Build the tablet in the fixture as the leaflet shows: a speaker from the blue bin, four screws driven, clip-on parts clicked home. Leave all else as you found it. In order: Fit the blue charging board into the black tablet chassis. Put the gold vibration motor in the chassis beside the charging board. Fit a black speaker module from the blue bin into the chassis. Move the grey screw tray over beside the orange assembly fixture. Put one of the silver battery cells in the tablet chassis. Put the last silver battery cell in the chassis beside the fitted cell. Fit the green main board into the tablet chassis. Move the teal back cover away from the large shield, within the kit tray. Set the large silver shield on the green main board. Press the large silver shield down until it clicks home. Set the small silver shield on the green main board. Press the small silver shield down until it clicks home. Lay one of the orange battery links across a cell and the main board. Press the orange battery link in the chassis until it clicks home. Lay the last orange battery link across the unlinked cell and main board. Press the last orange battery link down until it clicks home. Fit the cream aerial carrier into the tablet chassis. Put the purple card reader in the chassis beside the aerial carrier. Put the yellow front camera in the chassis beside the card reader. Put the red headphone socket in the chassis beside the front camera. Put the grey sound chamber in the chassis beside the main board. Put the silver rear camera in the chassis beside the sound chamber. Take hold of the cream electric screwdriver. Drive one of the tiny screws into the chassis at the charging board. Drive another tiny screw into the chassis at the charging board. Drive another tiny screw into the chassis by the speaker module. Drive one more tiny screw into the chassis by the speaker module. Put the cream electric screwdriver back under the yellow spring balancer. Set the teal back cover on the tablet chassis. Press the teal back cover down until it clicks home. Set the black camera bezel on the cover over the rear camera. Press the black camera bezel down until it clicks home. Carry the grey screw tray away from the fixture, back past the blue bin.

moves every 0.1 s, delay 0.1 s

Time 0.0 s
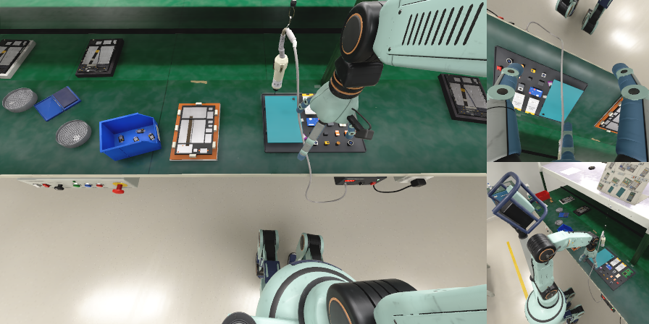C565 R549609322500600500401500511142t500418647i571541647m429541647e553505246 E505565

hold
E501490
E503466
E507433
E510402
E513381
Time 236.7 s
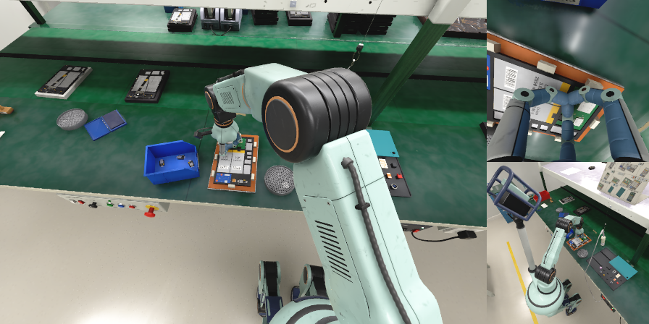C558 R488655365500600501523500597000t500494629i506503630m494503629e522547299 E505558

R500493500t500495501i503502500m498502500
R500491499t500489503i509506502m491506503
R500490500t500489503i510506502m490506503
R500492499
R500495498
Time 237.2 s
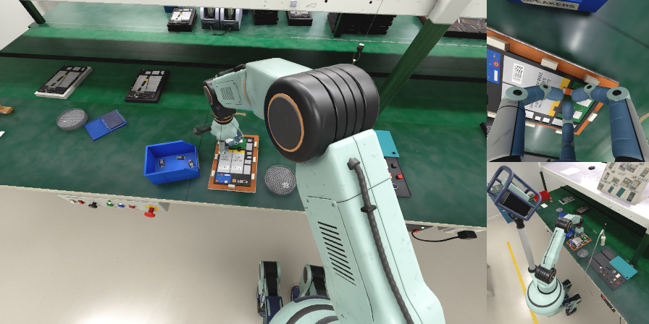C558 R488651364500600500523500597017t500483633i514508632m486508632e523545298 E505558

hold
hold
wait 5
R506490495t500496500i504502500m496503500
R514480487
R527479475m497502500
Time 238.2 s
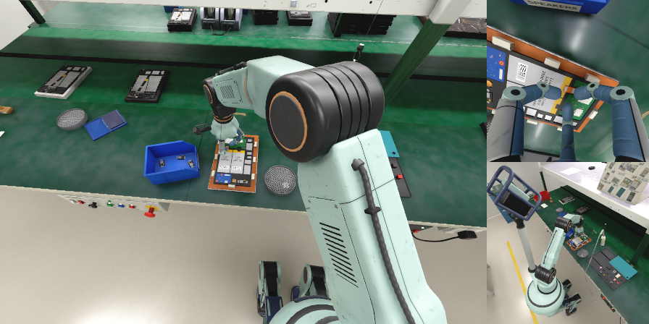C558 R489649363500600500523500597024t500480633i517510632m483510633e524543296 E505558

R537484465500499500500
R543487460
R545488458499498499500
R544488459
R544488459
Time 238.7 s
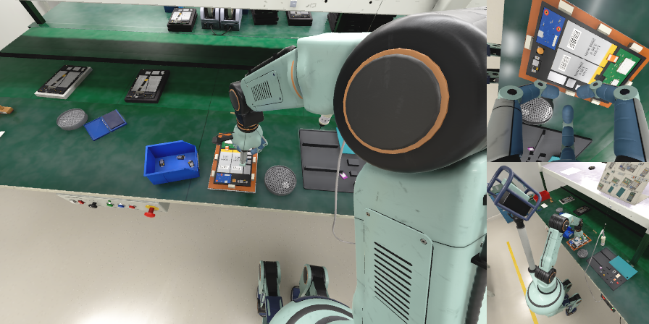C558 R508640344499600501521499598030t500477633i520511632m480512633e537524281 E505558

R546488458499499500500
R545488458
R545488458499499499500
R545489460499498499500
R547489461
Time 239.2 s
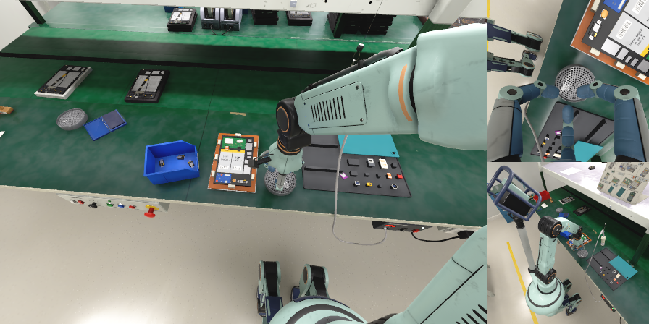C558 R531633321499600501520499598030t500477633i520511632m480512633e549511260 E505558

R548490463499499499500
R552492467499499499500
R556495472499499499500
R558497477499499498500
R560499482499498498500
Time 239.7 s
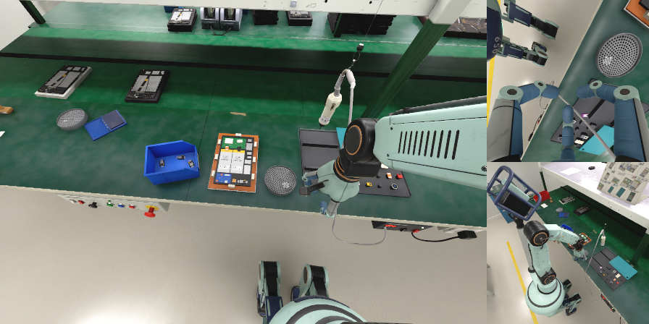C558 R558629302498600501517499598030t500477633i520511632m480512633e553505239 E505558

R560502489
R561505497
R560509510499499498500
R557513523
R550515533500498499500
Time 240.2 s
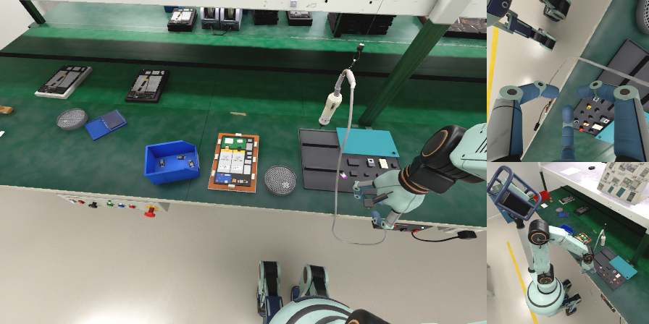C558 R590630297499600500515500599030t500477633i520511632m480512633e555507246 E505558

R546517540
R543518543
R542519544500499498500
R543519544500498499500
R541519542
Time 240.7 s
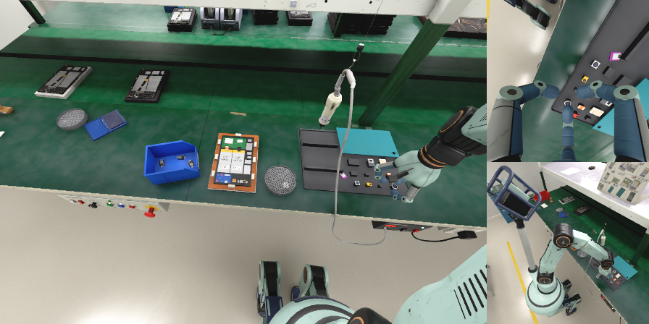C558 R614639317499600499513501599030t500477633i520511632m480512633e573518269 E505558

R533519534501499499500
R523520524
R512517513
R505513505
R501507502
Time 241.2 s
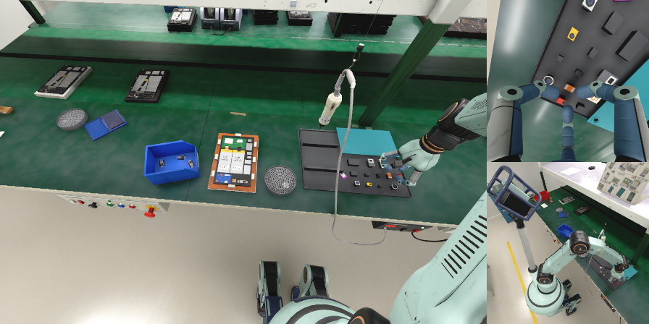C558 R630649331499600499511501599030t500477633i520511632m480512633e585531282 E505558

hold
hold
hold
hold
R500505500t500502499i499500499m501499499
R500510500t500504498i496498498m504497498
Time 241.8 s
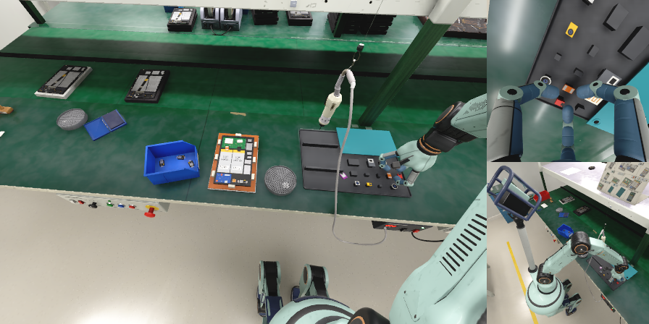C558 R630651332500600500511500599030t500477633i520511632m480512633e585532283 E505558

R500511501t500502500i499500500m501499500
R500508501t500502499i498499499m503499499
R500506500t500502499i497498498m503499498
R500506500t500503499i497498499m503498498
R500505500t500499501i501500501m499500501
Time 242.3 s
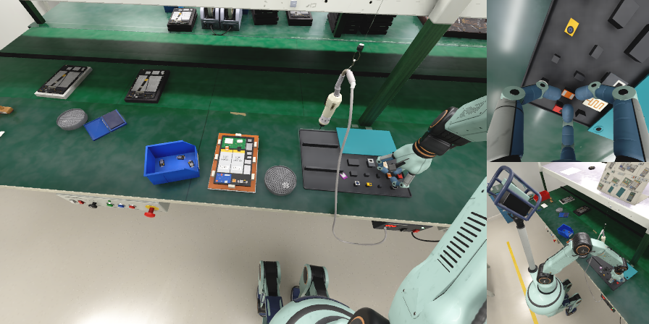C558 R630655332500600500511500599023t500481631i517510631m484510631e587534285 E505558

R500503500t500501500i499499500m502499500
Rt500499501i501501501m499501501
Rt500502499i497499499m502499499
Ri497499499m502499499
R500501500t500502499i497498499m503498499
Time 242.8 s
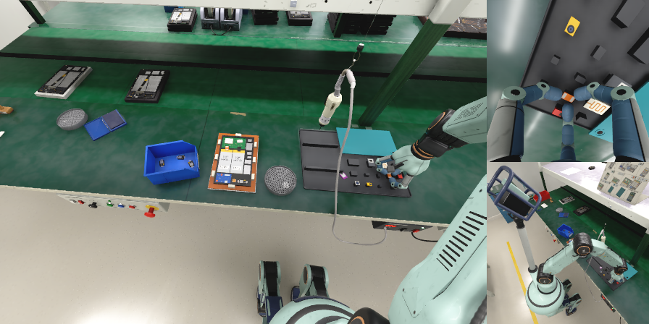C558 R630656332500600500511500599020t500482631i516509631m485509631e587535285 E505558

Rt500502500
Rt500503502i499499502m501499502
Ri498499502m502499502
Rt500503501i498499502
Rt500504501i497498501m503498501
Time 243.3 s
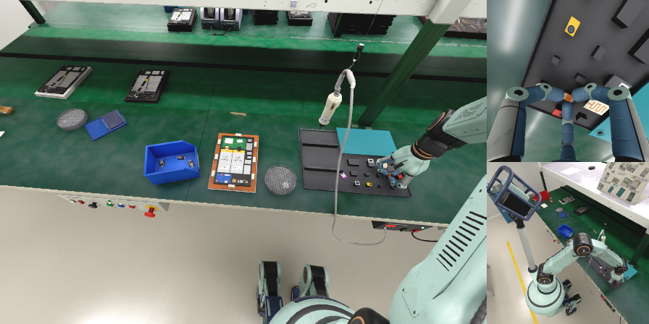C558 R630657332500600500511500599014t500485632i513507632m487507632e587535285 E505558

Rt500504500i498499500m504498500
Rt500501499i498499499m502499499
Rt500502497i495498496m504498496
hold
Ri496498497
Rm504499498
hold
Ri496499498
hold
R499500500
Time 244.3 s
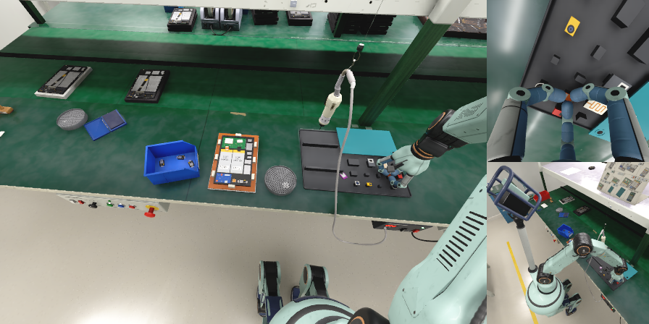C558 R630657332500600500511500599009t500488631i511506632m489506632e587535285 E505558

R499499500
R500498500
R500497500
R500496500t500501500i497499498
R500495500m504500498
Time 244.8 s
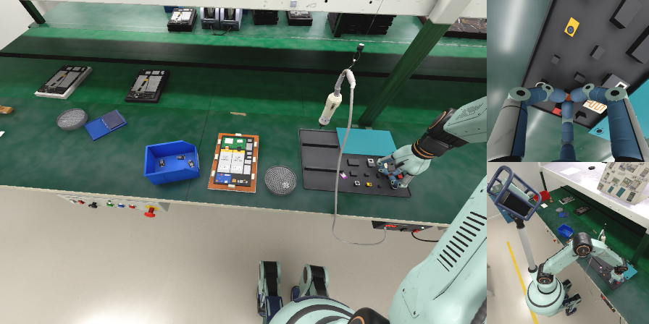C558 R630656332500600500511500599009t500488631i511506632m489506632e587535285 E505558

R500493500
R500490500
R500489500
R500491500
Ri496499498
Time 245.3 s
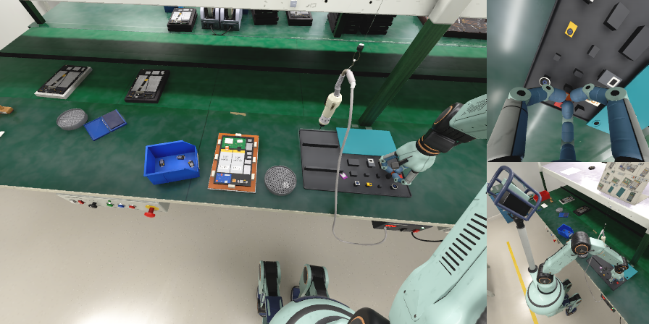C558 R630651332500600500511500599009t500488632i511506632m489506632e586532283 E505558

hold
Rm504499497
hold
hold
R495488496
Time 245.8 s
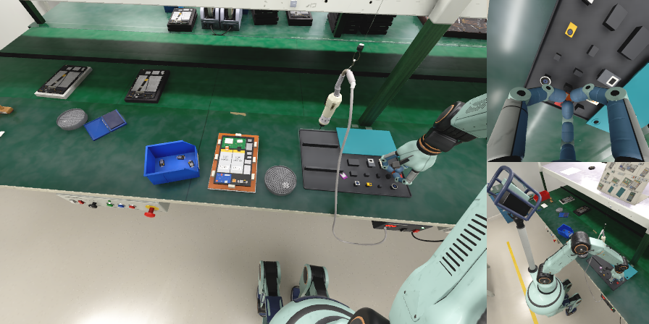C558 R630650332500600500511500599009t500488632i511506632m489506632e585532283 E505558

R488475489
R475469479
R464469469
R459470464
R458470463
